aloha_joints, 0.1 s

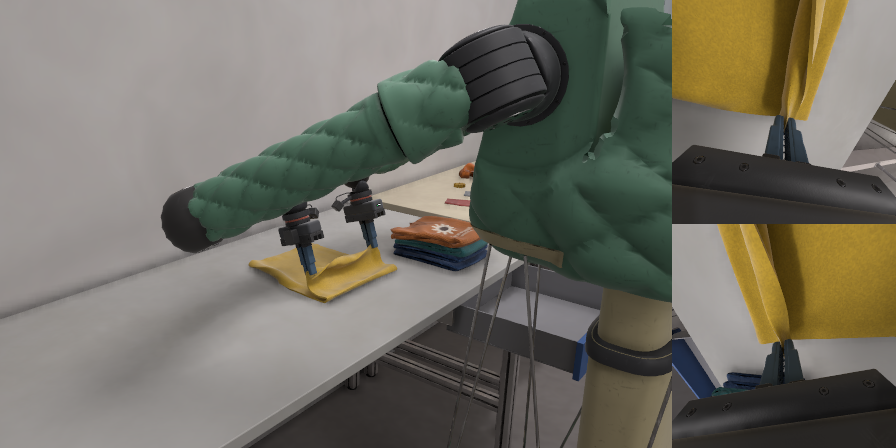R joints 73 48 -103 102 88 -78 -37, 657 -253 867, -32 0 -95, 95 1 -32, 4. L joints 60 28 -85 96 80 -90 -22, 655 10 869, -32 0 -95, -95 0 32, 4. Torso joints 839. Base. Camera -353 1113 1473, 61 -73 -31, -77 -64 0
[1.049, 0.485, -1.485, 1.681, 1.390, -1.574, -0.385, 0.04, 1.282, 0.839, -1.798, 1.772, 1.542, -1.367, -0.642, 0.04, 0.839, 0.000, 0.000, 0.000]

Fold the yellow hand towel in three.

[1.041, 0.462, -1.485, 1.607, 1.398, -1.569, -0.435, 0.04, 1.264, 0.806, -1.793, 1.699, 1.559, -1.370, -0.683, 0.04, 0.839, 0.000, 0.000, 0.001]
